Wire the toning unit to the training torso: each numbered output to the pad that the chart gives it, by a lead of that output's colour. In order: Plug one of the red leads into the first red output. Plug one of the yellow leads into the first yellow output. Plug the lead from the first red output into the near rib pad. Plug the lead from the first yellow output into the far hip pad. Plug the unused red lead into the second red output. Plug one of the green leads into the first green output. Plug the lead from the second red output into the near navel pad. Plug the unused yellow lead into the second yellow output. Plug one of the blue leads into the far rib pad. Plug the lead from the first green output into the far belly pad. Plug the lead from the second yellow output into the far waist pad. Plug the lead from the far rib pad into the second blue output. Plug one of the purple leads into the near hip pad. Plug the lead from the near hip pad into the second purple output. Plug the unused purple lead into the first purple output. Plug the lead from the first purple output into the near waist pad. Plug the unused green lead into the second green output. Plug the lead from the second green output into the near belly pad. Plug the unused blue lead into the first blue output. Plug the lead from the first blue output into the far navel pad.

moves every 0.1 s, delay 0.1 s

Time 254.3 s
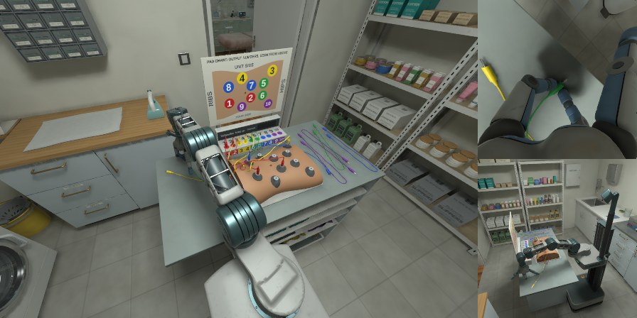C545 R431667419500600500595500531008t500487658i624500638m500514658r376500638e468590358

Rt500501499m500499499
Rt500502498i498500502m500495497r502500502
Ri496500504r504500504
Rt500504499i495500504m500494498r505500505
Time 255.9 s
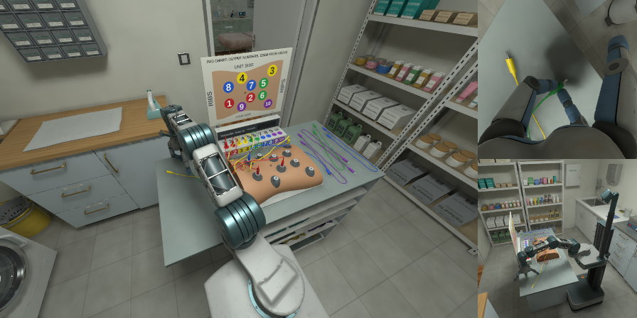C545 R424662409500600500586500551006t500488658i612500648m500513657r389500648e466582351

R476500455500471500500
R478499454499470500500
R479499453499468500500
R482500453499466499500
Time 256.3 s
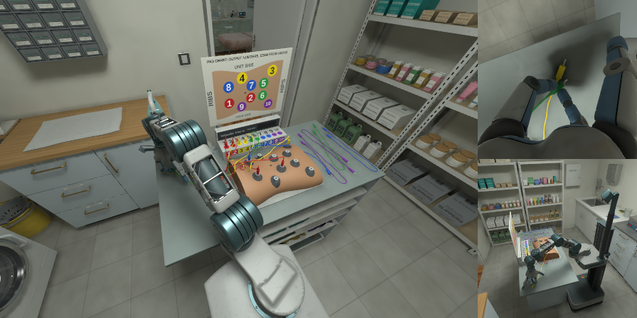C545 R414662389500600500555500583006t500488658i611500648m500513658r389500648e462573340

R486500453499466498500
R490499453499465496500
R494499454499464495500
R499500457499464495500
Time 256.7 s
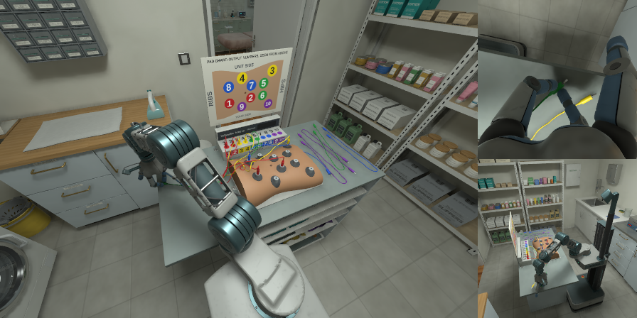C545 R410662369505600501505499600006t500488658i611500648m500513657r389500648e460567329

R503502461500467496500
R505505468500472496500
R502508477500480497500
R495512487500491498500
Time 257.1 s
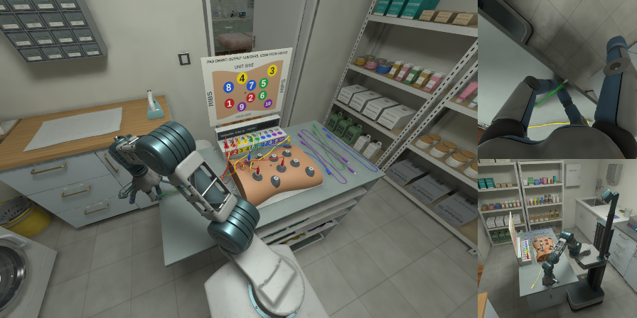C545 R411664355509599504464500593006t500488658i611500648m500513657r389500648e460563322

R491512493500498499500
R491508496
R494504498
R496502499
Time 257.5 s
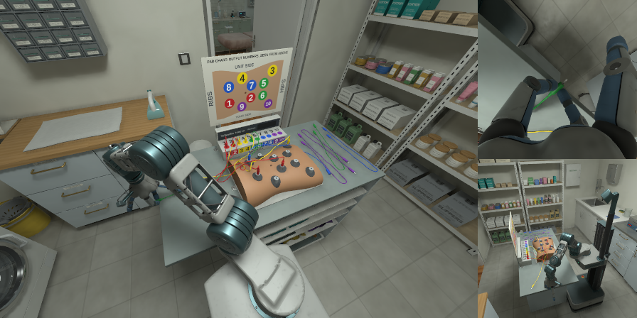C545 R408667353510599504462500593006t500488658i611500648m500513658r389500648e456566321

R496502499
R497503499
R499503500
R500504500
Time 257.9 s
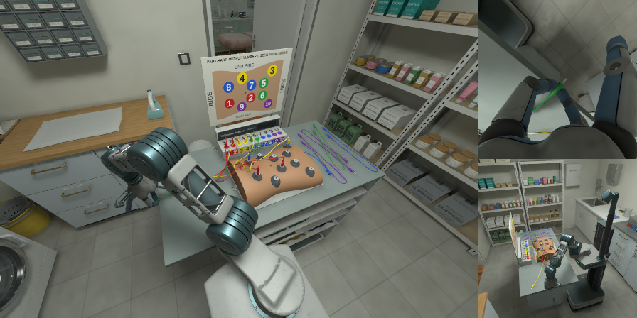C545 R407668352510599504463500593006t500488658i611500648m500513657r389500648e455567321

R501505500
R501506500
R501506501
R501505501
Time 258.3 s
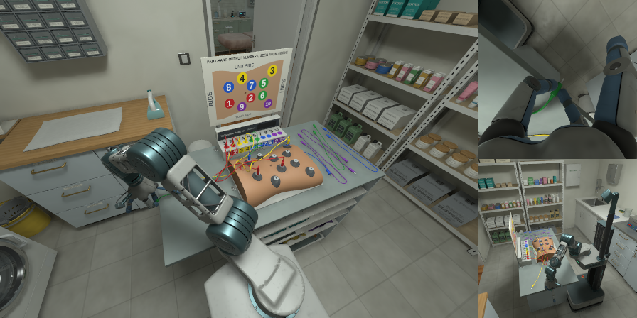C545 R406670352510599504463500593006t500488658i611500648m500513658r389500648e454567321

R503505501
R507503503
R509502504
hold
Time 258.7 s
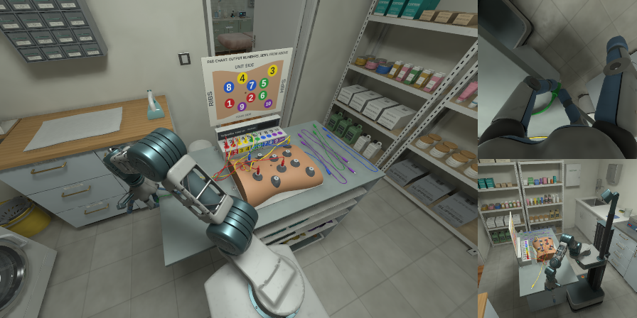C545 R407671353510599504462500593007t500487658i611500648m500514658r389500648e455567321

hold
hold
R505500502t500508495i501500500m500487493
R499496500t500515492i498500501m500477487r502500501
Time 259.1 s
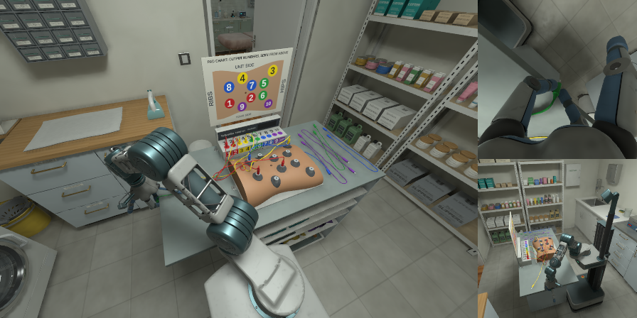C545 R408671353510599504462500593007t500488658i612500648m500514658r389500648e455567321

R494489498499501501500t500517489i495500503m500473483r504500503
R493474497498500505500t500517490i496500503m500473483r505500503
R500461500497502508500t500514492i493500504m500477486r506500504
R524460509497511507500t500511494m500481489r507500504
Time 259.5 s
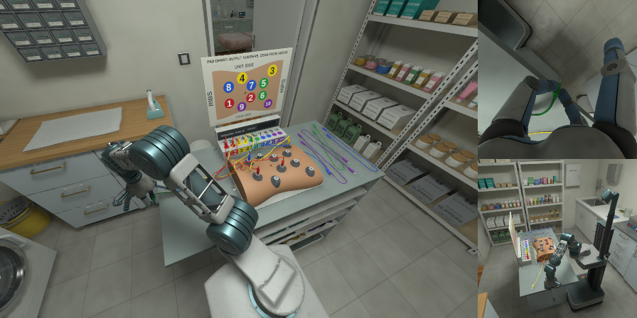C545 R406661352504600502464500593005t500489657i607500651m500513658r393500650e460563321

R546467517498519504500t500513493i497500502m500478487r507500504
R557472520499524501500t500515491i496500502m500475484r507500504
R560474521500526500500t500517490i496500502m500472482
R560475522500526499500t500519488i498500501m500470480r504500502
